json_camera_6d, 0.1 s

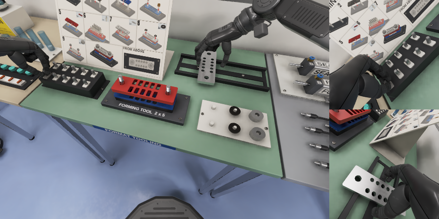R 171 -176 559, 0 58 81, -96 -23 16, 72, tips 15 3 124, 24 90 125, 6 90 125, -10 40 66, -22 39 60. L -400 -127 499, 4 53 85, -51 74 -44, 2, tips 15 -37 125, 24 -53 126, 6 -55 126, -10 -40 66, -21 -39 60. Camera 396, 0 -58 -82
{"right": {"position": [0.171, -0.176, 0.559], "rotation": [-0.279, 0.782, -0.557, -0.960, -0.229, 0.159], "gripper": 0.072, "thumb": [0.015, 0.003, 0.124], "index": [0.024, 0.090, 0.125], "middle": [0.006, 0.090, 0.125], "ring": [-0.010, 0.040, 0.066], "little": [-0.022, 0.039, 0.060]}, "left": {"position": [-0.400, -0.127, 0.499], "rotation": [0.858, 0.419, -0.297, -0.512, 0.739, -0.438], "gripper": 0.002, "thumb": [0.015, -0.037, 0.125], "index": [0.024, -0.053, 0.126], "middle": [0.006, -0.055, 0.126], "ring": [-0.010, -0.040, 0.066], "little": [-0.021, -0.039, 0.060]}}

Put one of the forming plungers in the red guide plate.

{"right": {"position": [0.170, -0.177, 0.559], "rotation": [-0.279, 0.782, -0.558, -0.960, -0.229, 0.159], "gripper": 0.072, "thumb": [0.015, 0.003, 0.124], "index": [0.024, 0.090, 0.125], "middle": [0.006, 0.090, 0.125], "ring": [-0.010, 0.040, 0.066], "little": [-0.021, 0.039, 0.060]}, "left": {"position": [-0.400, -0.127, 0.499], "rotation": [0.858, 0.419, -0.297, -0.512, 0.739, -0.438], "gripper": 0.001, "thumb": [0.015, -0.042, 0.123], "index": [0.024, -0.053, 0.125], "middle": [0.006, -0.054, 0.124], "ring": [-0.010, -0.040, 0.063], "little": [-0.021, -0.039, 0.058]}}
